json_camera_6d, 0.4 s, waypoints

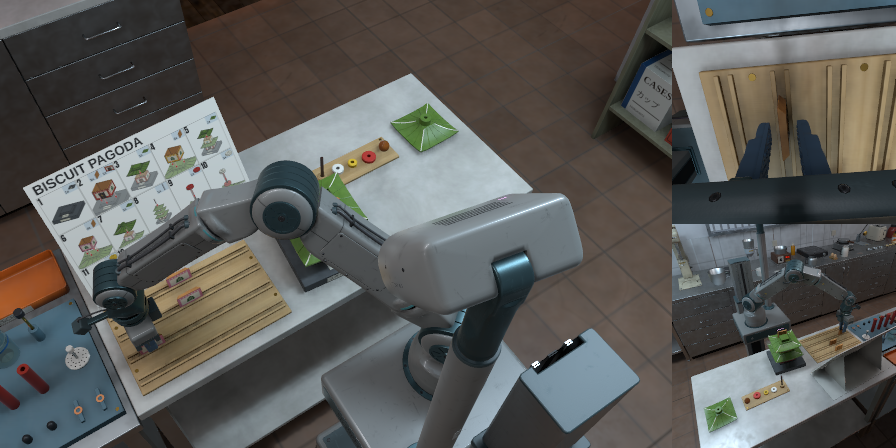R -376 231 1253, 1 57 82, -54 -69 49, 24. Base. Camera 1195, -1 -58 -82
{"arm": {"position": [-0.376, 0.231, 1.253], "rotation": [-0.842, 0.445, -0.304, -0.539, -0.686, 0.488], "gripper": 0.024}, "base": [0.000, 0.000, 0.000]}

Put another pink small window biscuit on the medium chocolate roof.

{"arm": {"position": [-0.375, 0.235, 1.258], "rotation": [-0.842, 0.445, -0.306, -0.539, -0.687, 0.487], "gripper": 0.024}, "base": [0.000, 0.000, 0.000]}
